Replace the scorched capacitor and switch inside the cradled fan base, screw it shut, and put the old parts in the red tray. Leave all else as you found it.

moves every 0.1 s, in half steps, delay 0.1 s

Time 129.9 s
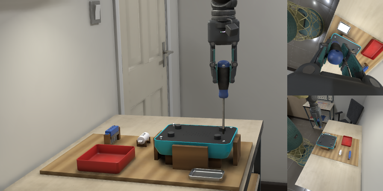C512 R549553561500600500401500515031e635444626

R500508500e489506512
R501514502e481508519
R501518502e479510519
R500518500e480510517
R501516497e486506509
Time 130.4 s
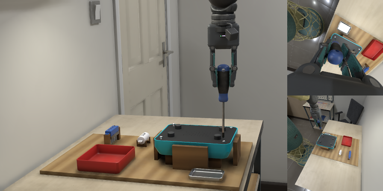C512 R549556561500600500401500515031e632445629

R500512500e490502503
R500510500
R500508500500490500500
R500506500500446500500e469520541
R498508501500402500500e443538579
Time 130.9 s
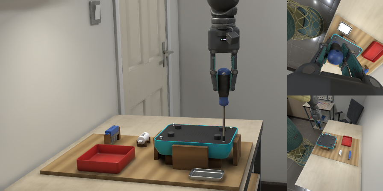C512 R549558561500600500400500507031e629446631

R496508501499384498500e429552594
R498508501499382498500e428558590
R499504498500380500500e431562581
R501506496500384500500
R499504498497396499500
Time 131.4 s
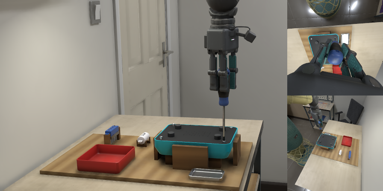C512 R548559561500600501447500415031e613459652

R499504498497406499500
R499504498498404501500
R501504497498394501500e450558546
R501504497497384499500
R499504498497380499500e443574546
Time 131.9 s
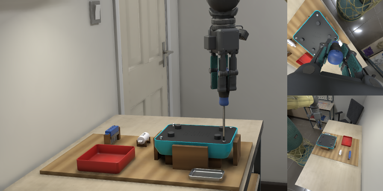C512 R548559560499600501538501408031e601472664

R499504498497380499500
R502504499497384499500e450574535
R502504499497386499500
R500504500497386499500e455570525
R500504500498386501500e456570520
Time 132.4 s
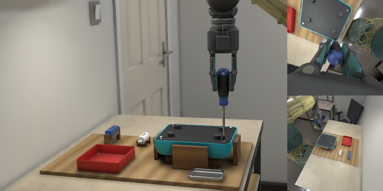C512 R548559561500600500600500492031e588490673

R499504498498386501500e459568515
R499504498498386501500
R501504497498388501500e465562509
R502504499498390501500
R500504500498392501500e468560506
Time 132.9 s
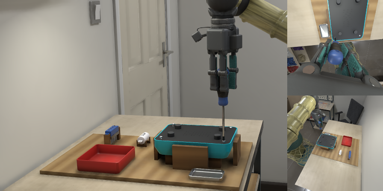C512 R548559561500600501556499583031e577506676

R500504500498392501500e468564504
R499504498498392501500
R499504498498392501500e475554500
R499504498498416501500
R499504498498458501500
